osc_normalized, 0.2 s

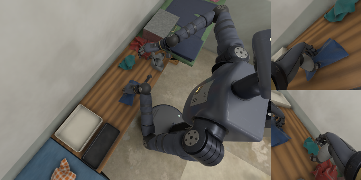R 501 -187 153, 22 13 -97, 84 48 26, 50, tips 15 14 124, 22 79 125, 4 79 125, -13 80 122, -28 81 109. L 459 51 34, -7 0 -100, -100 -2 7, 31, tips 16 -26 123, 21 -71 125, 4 -73 125, -13 -77 121, -27 -71 109. Base. Camera 311 347 876, 14 -35 -92, -85 -52 7

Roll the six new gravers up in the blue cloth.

[0.000, 0.000, 0.000, 0.000, 0.000, 0.000, -0.04, 0.000, 0.000, 0.000, 0.000, 0.000, 0.000, 0.000, 0.000, 0.000, 0.000, 0.000, 0.000, 0.000, 0.000, 0.000, -0.005, 0.002, 0.042, -0.002, 0.094, 0.000, 0.55, 0.000, -0.021, -0.001, 0.000, 0.018, 0.003, 0.000, 0.009, 0.000, 0.000, 0.000, 0.000, -0.001, 0.009, 0.000, 0.000, 0.000, 0.000]
